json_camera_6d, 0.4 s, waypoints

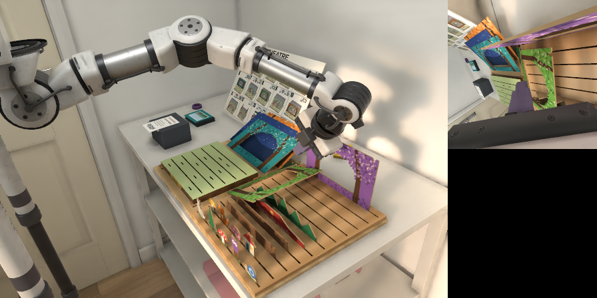R 191 2 861, -25 42 87, 45 85 -28, 0. Base. Camera 591, -9 -86 -50
{"arm": {"position": [0.191, 0.002, 0.861], "rotation": [0.860, -0.321, 0.397, 0.446, 0.850, -0.280], "gripper": 0.000}, "base": [0.000, 0.000, 0.000]}

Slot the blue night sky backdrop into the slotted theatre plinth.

{"arm": {"position": [0.198, 0.070, 0.836], "rotation": [0.868, -0.316, 0.384, 0.361, 0.931, -0.049], "gripper": 0.022}, "base": [0.000, 0.000, 0.000]}
